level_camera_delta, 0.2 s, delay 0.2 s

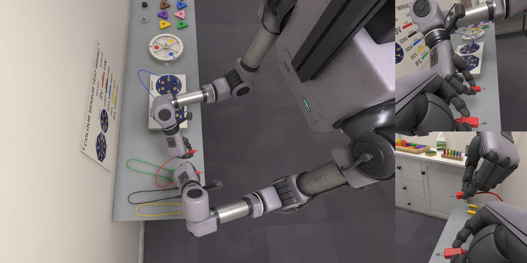R 18 903 278, 45 89 6, -2 8 -100, 0, tips 14 36 124, 21 57 125, 5 44 66, -11 40 59, -27 38 54. L 36 856 179, 27 95 15, 57 -3 -82, 0, tips 14 -36 124, 21 -57 125, 5 -45 63, -12 -43 56, -28 -40 51. Base. Camera 1812, 5 92 38, 100 -6 0

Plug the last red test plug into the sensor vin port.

R501452514487496534500t503515495i499486494m500501496r500501498l500501498 L516498505491504535500t503494499i499507498m500500500r500500499l500500500 B500500500
